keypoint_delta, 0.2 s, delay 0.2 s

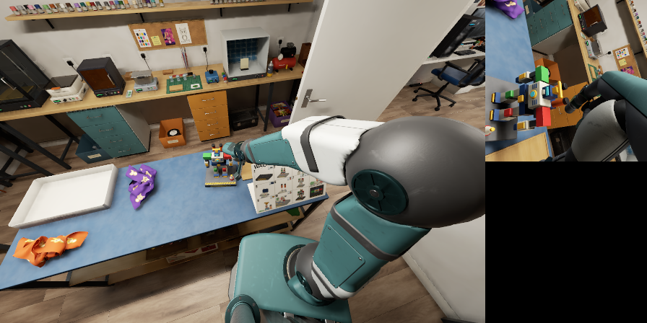R -33 561 436, 17 94 30, -78 -7 63, 47, tips 15 4 124, 15 89 125, 6 43 74. Base. Head 7 53. Camera 1686, 0 80 60, 100 0 0

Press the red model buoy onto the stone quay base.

done
